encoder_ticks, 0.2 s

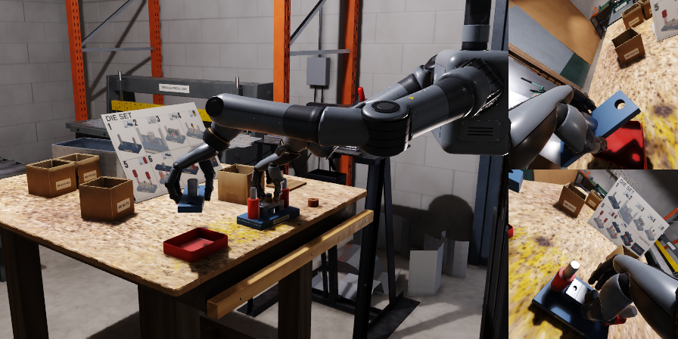R joints 59 13 -70 86 23 -101 105, 572 76 72, 0 0 -100, 88 -48 -1, 38, tips 16 18 124, 26 73 125, 6 73 125, -14 43 56. L joints 51 60 -40 70 -124 62 -151, 707 322 138, -1 0 -100, -98 -19 0, 48, tips 17 -13 124, 26 -78 125, 6 -77 124, -15 -77 121. Torso joints 784. Base. Camera 313 1459 499, 20 -95 -24, -98 -21 0
2715,2190,1250,3023,2313,899,3248,38,16,18,124,26,73,125,6,73,125,-14,43,56,2632,2729,1598,2847,638,2755,330,48,17,-13,124,26,-78,125,6,-77,124,-15,-77,121,784,0,0,2048

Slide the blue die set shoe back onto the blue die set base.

2723,2219,1272,3083,2317,868,3234,59,16,7,124,27,86,125,6,87,125,-14,42,61,2625,2742,1598,2894,647,2764,334,33,20,-47,116,25,-58,121,6,-66,121,-16,-73,121,785,0,0,2048
